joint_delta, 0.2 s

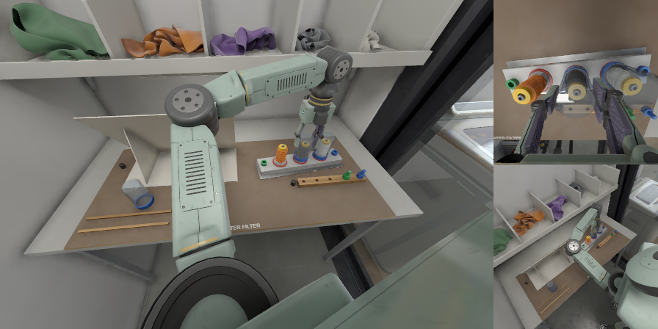R joints 4 110 84 88 70 96 -75, 566 -417 929, 0 0 -100, -32 -95 0, 52. Torso joints 578. Base. Head -24 47. Camera 228 -32 1307, 62 -28 -73, -41 -91 0

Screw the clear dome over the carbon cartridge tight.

R503478481502523517757495 B500500500
